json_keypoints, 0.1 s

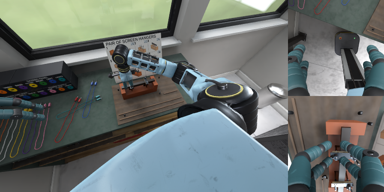R 479 -184 136, 0 0 -100, 96 -28 0, 14, tips 18 -15 131, 19 15 131, -19 15 132, -19 -15 131. L 361 199 379, 0 0 -100, 0 -100 0, 112, tips 19 66 131, 19 -66 131, -19 -66 131, -19 66 131. Base. Head -36 58. Camera 109 -40 629, 42 -31 -85, -59 -81 0
{"right": {"points": [479.2, -184.1, 255.6, 462.5, -179.3, 135.7, 495.3, -189.0, 135.6], "thumb": [18.4, -15.3, 131.3], "index": [18.6, 15.2, 131.2], "middle": [-18.6, 15.1, 131.6], "ring": [-18.6, -15.0, 131.0]}, "left": {"points": [361.2, 199.3, 499.2, 361.0, 133.4, 379.2, 360.9, 265.1, 379.1], "thumb": [18.6, 66.1, 131.0], "index": [18.6, -66.1, 131.1], "middle": [-18.6, -66.1, 131.1], "ring": [-18.6, 66.1, 131.0]}, "base": [0.0, 0.0, 0.000], "head": [-0.632, 1.019]}

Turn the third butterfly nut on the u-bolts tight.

{"right": {"points": [467.1, -183.1, 264.1, 451.4, -188.7, 144.0, 484.1, -178.7, 144.2], "thumb": [18.3, -15.2, 131.3], "index": [18.6, 15.1, 131.2], "middle": [-18.6, 13.6, 131.2], "ring": [-18.6, -13.7, 130.5]}, "left": {"points": [360.8, 199.3, 499.3, 360.6, 133.4, 379.3, 360.5, 265.1, 379.3]}}
